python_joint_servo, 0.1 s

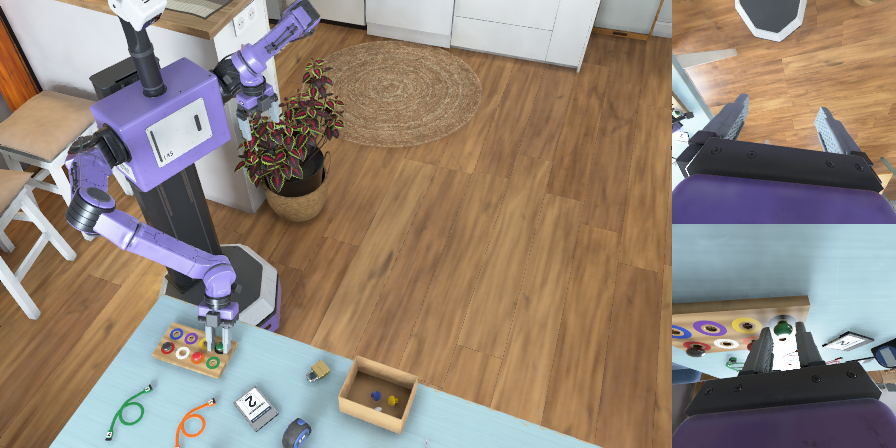R joints 109 29 39 85 -79 -71 135, 614 -303 35, 28 -42 -86, 83 56 0, 33. L joints 145 52 74 125 94 117 -149, 326 151 344, 0 0 -100, 0 100 0, 94. Torso joints 728. Base. Camera 1441 -606 1375, -50 45 -74, 71 70 -5
right.servo_j([1.906, 0.500, 0.678, 1.476, -1.385, -1.246, 2.354])
right.gripper.move(0.033)
left.servo_j([2.528, 0.901, 1.292, 2.180, 1.639, 2.035, -2.595])
left.gripper.move(0.094)
torso.move(0.728)
base.move(0.000, 0.000, 0.000)

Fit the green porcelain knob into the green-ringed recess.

right.servo_j([1.905, 0.499, 0.678, 1.474, -1.384, -1.246, 2.353])
right.gripper.move(0.014)
